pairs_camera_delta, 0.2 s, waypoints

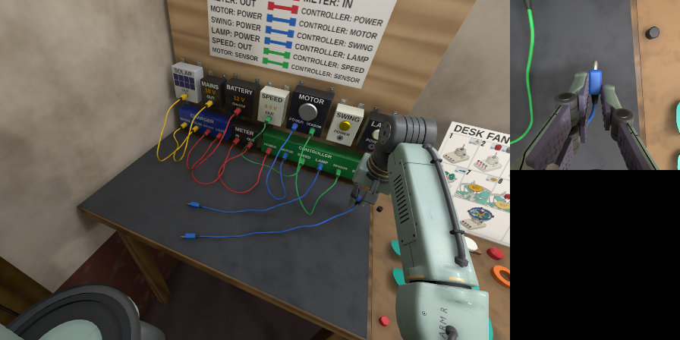R 278 77 609, 4 57 82, 87 39 -31, 12. Base. Camera 523, 8 -73 -68

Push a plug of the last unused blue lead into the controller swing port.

position x=+19 y=-25 z=+45 rotation rx=+0.4 ry=+0.1 rz=-0.9 grip=-12 | base forward=+0 left=+0 turn_left=+0.0
